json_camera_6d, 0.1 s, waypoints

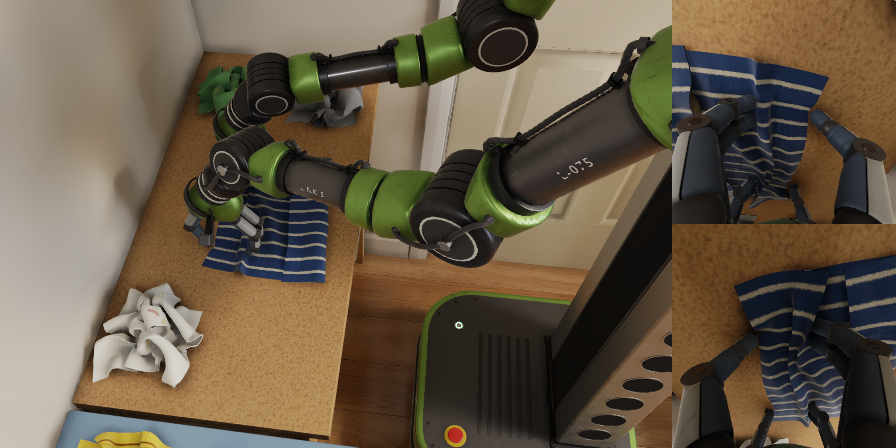R -154 -92 1188, 7 57 82, 98 10 -16, 59, tips 0 -39 145, 12 38 146, -12 37 146. L -182 30 1104, 7 57 82, -99 -7 14, 59, tips 0 38 146, 12 -38 147, -12 -38 147. Base. Camera 1697, -3 -57 -82
{"right": {"position": [-0.154, -0.092, 1.188], "rotation": [0.173, -0.813, 0.556, 0.982, 0.100, -0.159], "gripper": 0.059, "thumb": [0.000, -0.039, 0.145], "index": [0.012, 0.038, 0.146], "middle": [-0.012, 0.037, 0.146]}, "left": {"position": [-0.182, 0.030, 1.104], "rotation": [-0.141, 0.815, -0.562, -0.987, -0.073, 0.142], "gripper": 0.059, "thumb": [0.000, 0.038, 0.146], "index": [0.012, -0.038, 0.147], "middle": [-0.012, -0.038, 0.147]}, "base": [0.000, 0.000, 0.000]}

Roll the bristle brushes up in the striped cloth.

{"right": {"position": [-0.150, -0.091, 1.190], "rotation": [0.173, -0.813, 0.555, 0.982, 0.097, -0.164], "gripper": 0.033, "thumb": [0.000, -0.025, 0.145], "index": [0.012, 0.023, 0.147], "middle": [-0.012, 0.022, 0.146]}, "left": {"position": [-0.178, 0.032, 1.106], "rotation": [-0.141, 0.815, -0.563, -0.987, -0.068, 0.149], "gripper": 0.033, "thumb": [0.000, 0.024, 0.146], "index": [0.012, -0.023, 0.147], "middle": [-0.012, -0.023, 0.147]}, "base": [0.000, 0.000, 0.000]}
